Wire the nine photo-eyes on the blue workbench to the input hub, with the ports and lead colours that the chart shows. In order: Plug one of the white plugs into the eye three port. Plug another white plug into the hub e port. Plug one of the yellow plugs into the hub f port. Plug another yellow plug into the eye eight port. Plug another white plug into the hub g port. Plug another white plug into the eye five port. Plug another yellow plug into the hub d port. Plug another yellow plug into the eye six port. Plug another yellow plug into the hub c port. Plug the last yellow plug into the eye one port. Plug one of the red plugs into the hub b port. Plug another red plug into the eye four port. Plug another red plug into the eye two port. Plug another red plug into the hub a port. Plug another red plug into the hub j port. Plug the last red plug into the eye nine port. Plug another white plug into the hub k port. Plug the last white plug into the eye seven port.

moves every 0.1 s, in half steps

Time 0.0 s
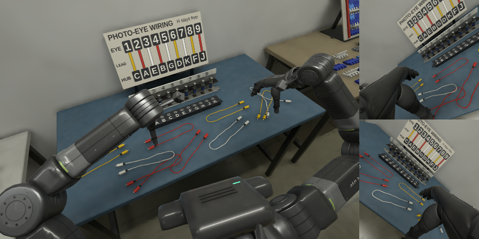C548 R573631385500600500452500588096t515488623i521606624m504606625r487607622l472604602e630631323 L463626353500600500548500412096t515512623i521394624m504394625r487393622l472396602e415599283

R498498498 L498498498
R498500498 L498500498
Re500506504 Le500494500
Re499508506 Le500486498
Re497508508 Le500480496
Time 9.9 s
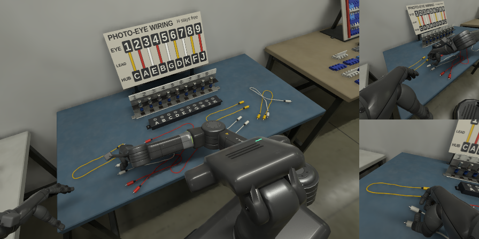C548 R420689357456589486470500595012t517527606i517566607m506543575r490540566l479539559e524656366 L395657301547588507515500401096t515512623i521394624m504394625r487393622l472396602e404630203

R504512502500500502500
hold
L502498498
hold
hold
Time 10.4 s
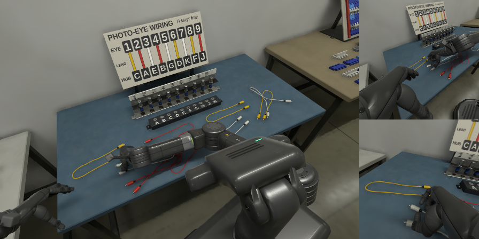C548 R420691357455588486470500595012t517527607i517566608m506543575r490540566l479539559e524658366 L395657301547588507515500401096t515512623i521394624m504394625r487393622l472396602e404630203

R502498500
L504496500
R504498502
L506494501
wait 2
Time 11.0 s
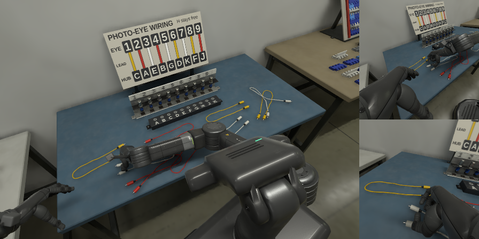C548 R420691358455588486470500595012t517527607i517566608m506543575r490540566l479539559e525658366 L395657301547588507515500401096t515512623i521394624m504394625r487393622l472396602e404630203

hold
R498502502494502499500t500503500i500498500
R494506503488504499500t500505499i500496499m500500499r500500499
R487514505482504496500t500502500i500498500r499500500
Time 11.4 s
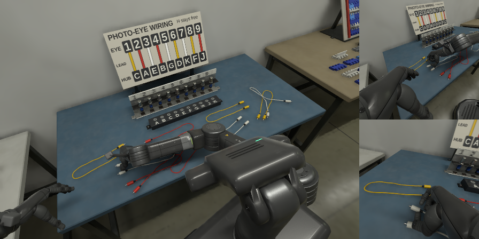C548 R420692358456588483471504596009t517530606i518565607m506543574r490540566l479539559e524658366 L395657301547588507515500401096t515512623i521394624m504394625r487393622l472396602e404630203

R485520506481504494500t501504498i501496498r500500499
R489524507485504494500t501508496i502492496m500500497r500500497l500500498
R496524502490502497500t500499500i500499500m500500501r501500500l500500501
R500520500i499503502r500500501
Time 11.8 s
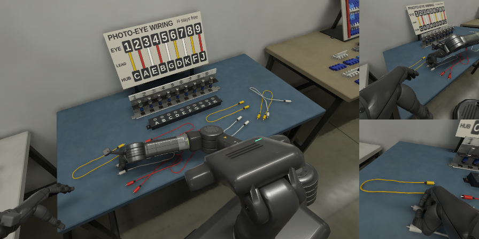C548 R417697358458587475474515595000t518536604i519558605m506543572r490540564l479539558e522660363 L395657301547588507515500401096t515512623i521394624m504394625r487393622l472396602e404630203

R502512500
R502506500
hold
Rt499499501
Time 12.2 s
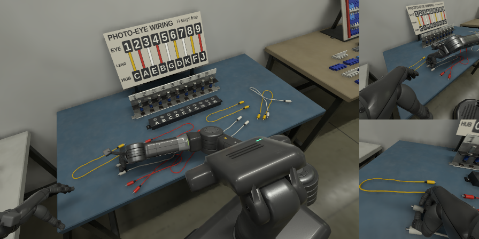C548 R417698359458587475474515595007t518531606i518563607m506543575r490540566l479539560e522660363 L395657301547588507515500401096t515512623i521394624m504394625r487393622l472396602e404630203

hold
Ri500502501
Rt499504500i500496501
hold
Rt499504500
Rt500501500i500496500
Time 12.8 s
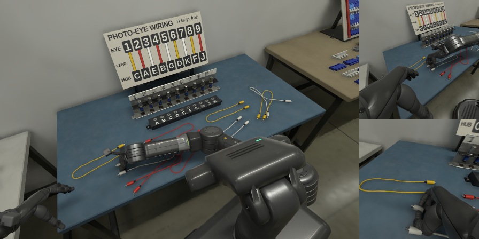C548 R417698359458587475474515595003t517533607i518559608m506543575r490540566l479539560e522660363 L395657301547588507515500401096t515512623i521394624m504394625r487393622l472396602e404630203

Rt501502498i501497498m500500499l500500499
Rt501510494i502490494m500500497r500500497l500500498
Rt502517489i503485490l501500497
Rt502518490i503484490m500500497r500500497
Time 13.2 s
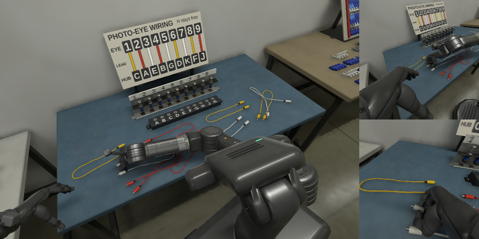C548 R417698359458587475474515595001t518534605i519558607m506543573r490540564l478540559e522660363 L395657301547588507515500401096t515512623i521394624m504394625r487393622l472396602e404630203

Rt502519489i503482489m500500497r500500497l501501497
Ri503482489m500500497r500500497
Rm500500497r500500497l500500498
Rm500500497r500500497l500500498
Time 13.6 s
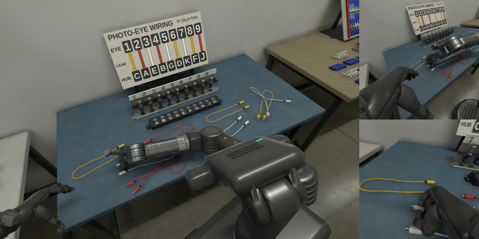C548 R417698359458587475474515595001t518535606i519558608m506543569r490540561l479540555e522660363 L395657301547588507515500401096t515512623i521394624m504394625r487393622l472396602e404630203

hold
R504500500i504482488m500500497r500501497l500501498
R504494502
R502484504
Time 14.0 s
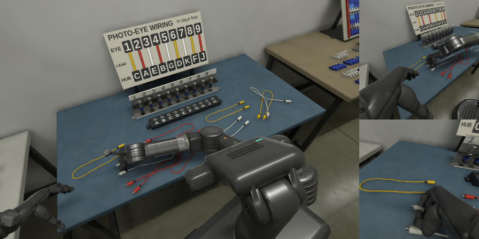C548 R417698359458587475473515595001t518535606i518558608m506543565r490541557l478541553e522660363 L395657301547588507515500401096t515512623i521394624m504394625r487393622l472396602e404630203

R501470508t503517490i504483489m500501498r500501499l500501498e495478506
R499454510t502512494i503487492m500501498r500501499
R501450512t501508496i502491495m500501498r500501498
R499456510m500501498r499501499
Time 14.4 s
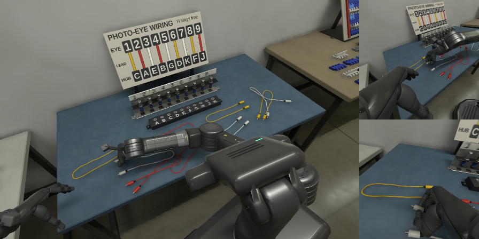C548 R416691361458587475474515595001t518535606i518558608m506544563r490542556l478542551e521656364 L395657301547588507515500401096t515512623i521394624m504394625r487393622l472396602e404630203

R499470508m500501499r499502499
R502484504
hold
hold
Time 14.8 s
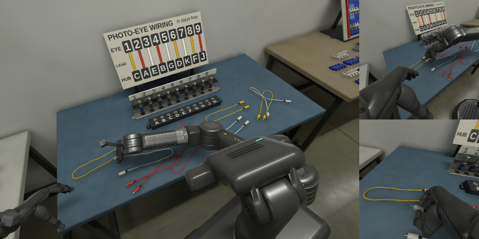C548 R416687362458587475474515595002t518535606i519558608m506545562r490543555l478542551e521654365 L395657301547588507515500401096t515512623i521394624m504394625r487393622l472396602e404630203

hold
R509492511506496499500
R515486524515490494500
R529474548527480489500
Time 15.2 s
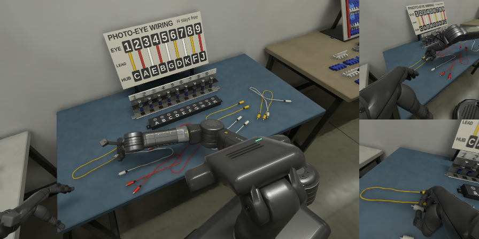C548 R418686365462590479470510595002t518535606i519558608m506545562r490543555l478542551e522653366 L395657301547588507515500401096t515512623i521394624m504394625r487393622l472396602e404630203

R537466561536472484500
R546460576544466481500e536450538
R547460578547464479500
R549460580549464477500 L502498498
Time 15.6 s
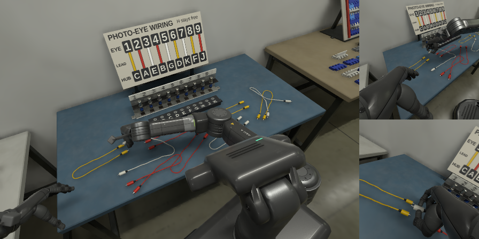C548 R426680378475597497452491587002t518535606i519558608m506545562r490543555l478542551e528645373 L396657301547588507515500401096t515512623i521394624m504394625r487393622l472396602e404630203

R551460580549464477500
R551460578549464479500
R551462580549464479500t501507497m500500501e555458530
R551462580547464479500
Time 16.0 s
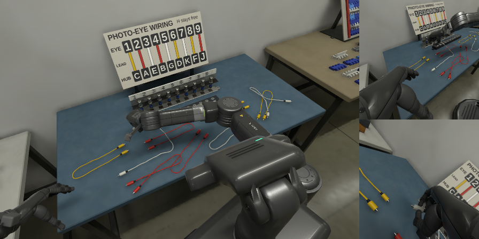C548 R436673395487596525430474566002t518535606i519558608m506545562r490543555l478542551e539637379 L395657301547588507515500401096t515512623i521394624m504394625r487393622l472396602e404630203

R551462580547464477500
R553462579547464479500t501509496i501490494
R553464579549464479500
R555464581549464479500t502511495i503488493e569470514
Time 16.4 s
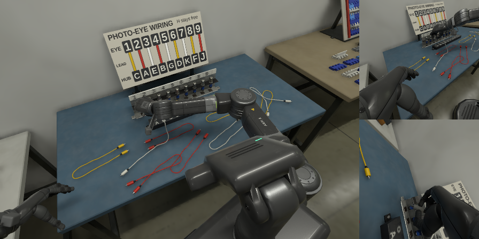C548 R447664414492583555410469532002t518535606i518558608m506545563r490543555l478542551e551631383 L395657301547588507515500401096t515512623i521394624m504394625r487393622l472396602e404631203

R553466581549462479500t502513493i503487491e563470511
R553466581547464479500t502515492i503485490e566472508
R555470583547464479500t502518490i500483488e564476505
R549470582547464479500t503519489i503482487
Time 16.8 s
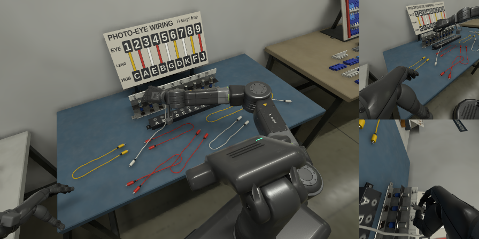C548 R457657431486563577402478500002t518535606i518557607m506545563r490543555l478542551e564625385 L395657301547588507515500401096t515512623i521394624m504394625r487393622l472396602e404630203

R543482581544466481500t503517491i504484489
R523498581540470482500t503519489i504482487
R507516579534476486500
R492528570523482491500t503517490i504483488 L502498500
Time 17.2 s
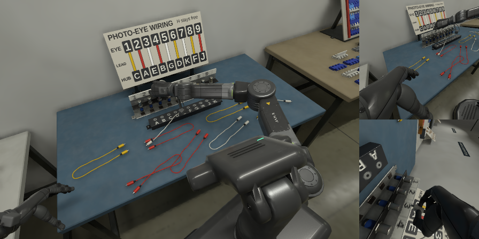C548 R461657446477545586403491479002t518535606i519557607m506545563r490543555l478542551e568623385 L396657301547588507515500401096t515512623i521394624m504394625r487393622l472396602e404630203

R490532553515488494500t503518490
R494524534508494497500t502517490
R498514518t502513494i503487492m500500499
R501504508t501508496i502491494l500500499
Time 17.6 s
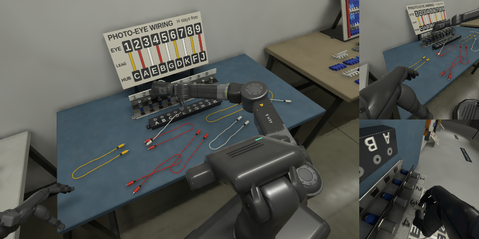C548 R459662454474540588404496473002t518535606i518557608m506545562r490543555l478542551e563625385 L395657301547588507515500401096t515512623i521394624m504394625r487393622l472396602e404630203

hold
hold
Rl501500501
hold
R502502498504500496500
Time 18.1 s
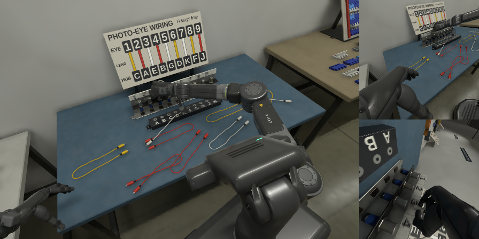C548 R459662454474540588404496473002t518535606i519557607m506545562r490544555l478542551e562625385 L395657301547588507515500401096t515512623i521394624m504394625r487393622l472396602e404630203

R502506496513500491500
R503510494515500490500
R504510498
R502508498
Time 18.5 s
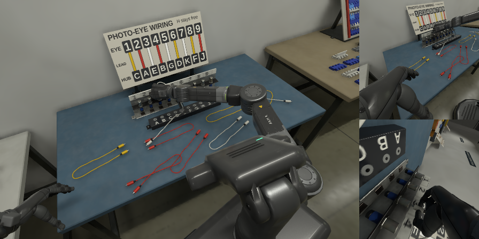C548 R459664454476535591404503473002t518535606i519557607m506545562r490544555l478542551e562628385 L395657301547588507515500401096t515512623i521394624m504394625r487393622l472396602e404630203

R502506500
R502506498500500502500
R504508500500500504500
R504508500499500506500
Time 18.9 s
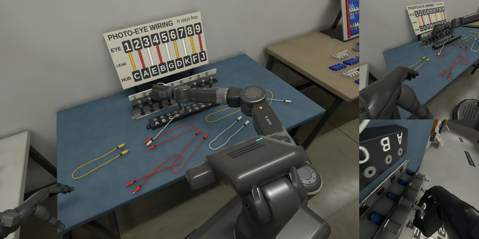C548 R459666454475534591404502473002t518534606i519557607m506545562r490544555l478542551e562630385 L395657301547588507515500401096t515512623i521394624m504394625r487393622l472396602e404630203

R504510502499500506500t501510495i502489493m500500501
R504512502498500504500t501512494i502488492
Rt502514493i503486491
R504508500t502516492i502484489
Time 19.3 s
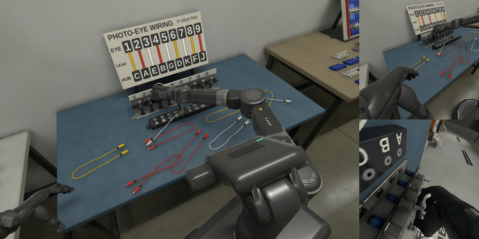C548 R458667454474535590404499473002t516535606i522558608m506545563r490544555l478542551e563633385 L395657301547588507515500401096t515512623i521394624m504394625r487393622l472396602e404630203

R508506503500500500500t504518490i499482486
Rt505518490i502481486
hold
Rt505518490i504482487
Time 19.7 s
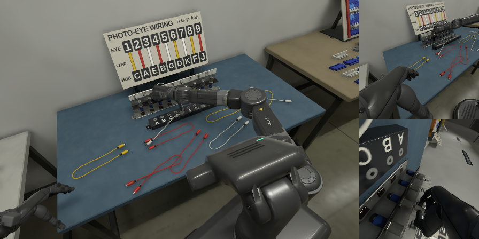C548 R459667454474534590404499473002t516535606i519558607m506545563r490544555l478542551e563633385 L396657301547588507515500401096t515512623i521394624m504394625r487393622l472396602e404630203

hold
hold
R502508498500500504500
R500512498499500506500
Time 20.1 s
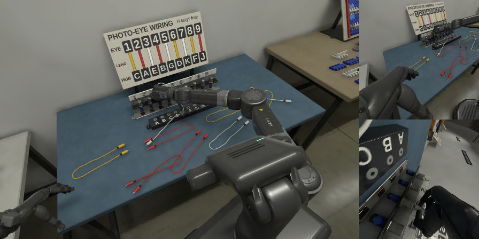C548 R459667454474534590404498473002t517535606i518557607m506545563r490544555l478542551e563634385 L395657301547588507515500401096t515512623i521394624m504394625r487393622l472396602e404630203

R500518498497500508500
R502522500497500508500
R502526500
R502528502
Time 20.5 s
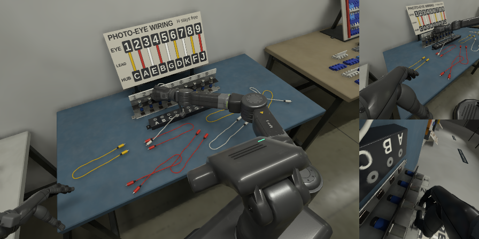C548 R459668454472534590404493473001t515535605i518557607m506545563r490544555l478542551e564638385 L396657300547588507515500401096t515512623i521394624m504394625r487393622l472396602e404630203

hold
hold
R498506498501500488500t505514494i503486491
R496496498504500478500t502505498i501495497
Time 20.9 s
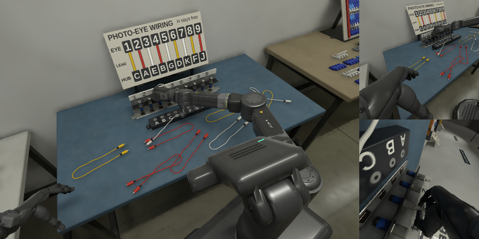C548 R459668454474534590404498473002t516535606i519557607m506545563r490544555l478542551e564638385 L396657301547588507515500401096t515512623i521394624m504394625r487393622l472396602e404630203

R498494498504500482500t500499500i500501500
Rt499499500
R500496498t499498500i500502500
Rt499498500i499503500
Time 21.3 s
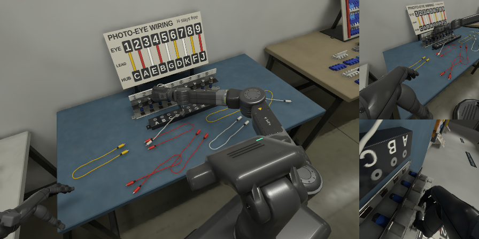C548 R459668454476534591404503473005t516533606i518559607m506545563r490544555l478542551e562632385 L395657301547588507515500401096t515512623i521394624m504394625r487393622l472396602e404630203

R503494490t499496501i499504500
R507488477
R515478453496502502500t499497500
R522466432490506503500t501500499i500502500m500499505r500499502l500499501
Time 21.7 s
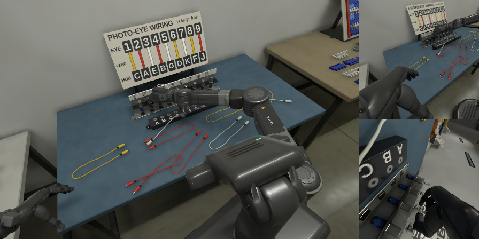C548 R460666448476536590404502474011t515529607i518563607m506545563r490544555l478542551e565631385 L395657301547588507515500401096t515512623i521394624m504394625r487393622l472396602e404630203

R527452408479510506500t502501499m500499506r500498506l501498505e544466501
R529446391469514508500m500500506r500498504l500498504e542458499
R528460382459518509500m500500506r500498506l501498506
R522484380450522512500t501500500m500499505r500500503
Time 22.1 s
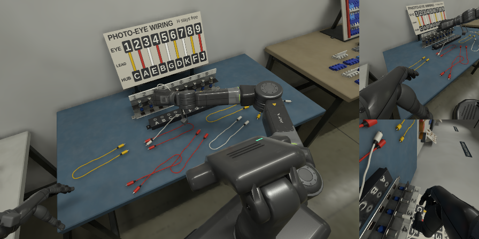C548 R465658426482553583402492484010t517530606i518564608m506544571r490541562l478539556e574625385 L395657301547588507515500401096t515512623i521394624m504394625r487393622l472396602e404631203

R515510383444526514500m500499504r500501503l501500504
R513526387440528515500r500500502l500500502
R507532400440528515500e488512501
R502534410440528515500
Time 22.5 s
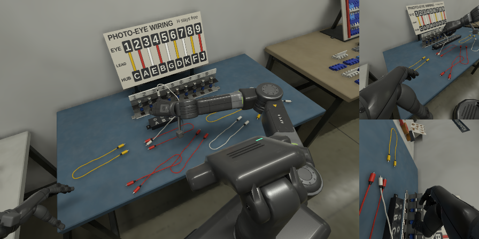C548 R467663406487577562402480505009t517530606i518564608m506543574r490541565l478539559e575627385 L395657301547588507515500401096t515512623i521394624m504394625r487393622l472396602e404631203

R497532425442528515500r500499501
R491536439440528515500
R485536456440528515500
R479536471442526515500r500500501
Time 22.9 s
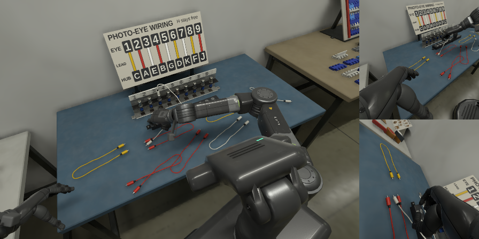C548 R464672391486596525409478536009t517530606i518564608m506543574r490540565l478539559e571632385 L395657301547588507515500401096t515512623i521394624m504394625r487393622l472396602e404630203

R473536487442526515500
R468536496442526515500e480530498
R465538504442526515500
R469542510446526516500
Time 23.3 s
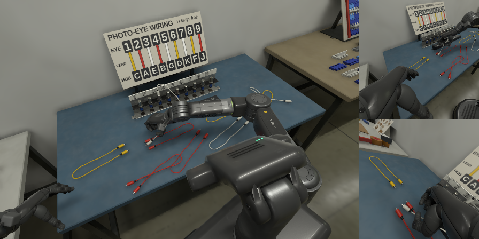C548 R456680389477597489420488558009t517530606i518564608m506543574r490540566l478539559e567639385 L395657301547588507515500401096t515512623i521394624m504394625r487393622l472396602e404630203

R477552511450524514500
R487554511458520511500
R495548506471514509500
R500532502483508506500
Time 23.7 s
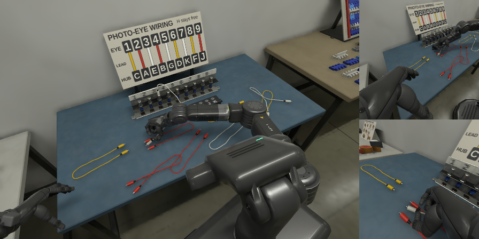C548 R453689390468589468428499570009t517530606i518564608m506543574r490540566l478539559e566647383 L395657301547588507515500401096t515512623i521394624m504394625r487393622l472396602e404630203

R504516500494504503500
hold
hold
R502498500500500500500
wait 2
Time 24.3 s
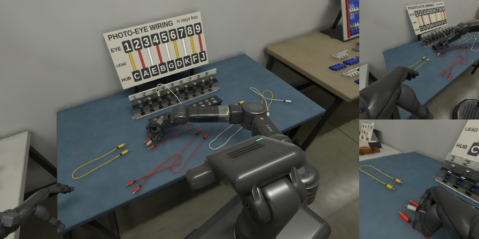C548 R453691390467588467429500571009t517530606i518564608m506543574r490540566l478539559e566649383 L395657301547588507515500401096t515512623i521394624m504394625r487393622l472396602e404630203

R500498498504500504500i500499500
R498500496509500509500
R497502492514500516500
R493502487520500520500
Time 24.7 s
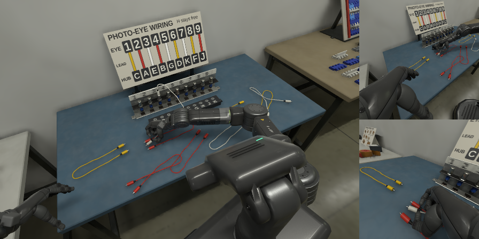C548 R452691390461588473429490570009t517530606i518564608m506543574r490540566l478539559e568651383 L395657301547588507515500401096t515512623i521394624m504394625r487393622l472396602e404630203

R493504487523500525500
R491504487523500525500e516538488
R493506489522500523500e514542485
R493508489520500520500e510544485
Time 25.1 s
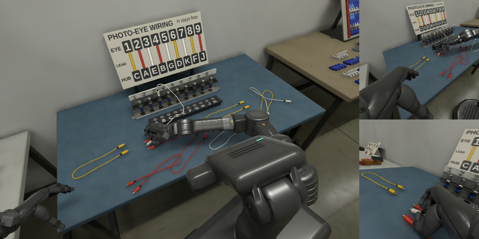C548 R450692388447584486433469567009t517530606i518563608m506543574r490540566l478539559e571658380 L395657301547588507515500401096t515512623i521394624m504394625r487393622l472396602e404630203

R497516492513500514500e508540485
R498520496507500507500
R500518500t500500501
R502520500
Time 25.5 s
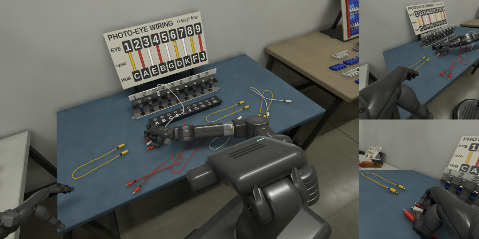C548 R449695387443582490434462565007t518532605i518563608m506543574r490540566l478539559e571664378 L396657301547588507515500401096t515512623i521394624m504394625r487393622l472396602e404630203

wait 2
Rt500497503
Rt499496503
hold
Rt499495503
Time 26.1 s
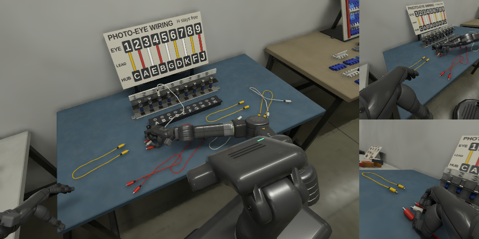C548 R449695388443582490434462565006t518532606i518563608m506543574r490540566l478539559e572664378 L396657301547588507515500401096t515512623i521394624m504394625r487393622l472396602e404630203

Rt499502501i500495500
Rt499503501
hold
Rt500501501i501495500
